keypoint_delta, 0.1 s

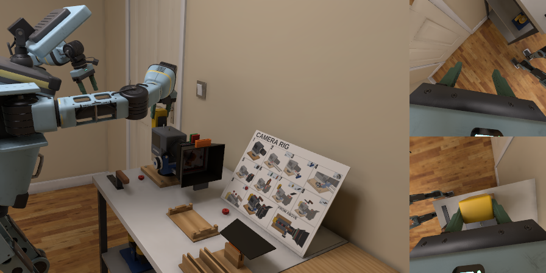R -179 359 1473, -16 95 25, 84 0 54, 58. L -540 304 1646, 28 94 17, -35 27 -90, 70. Base. Camera 1474, 2 29 96, 100 -6 0

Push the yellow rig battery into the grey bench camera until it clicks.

R501498499509501502493501491 L500500499 B500500500
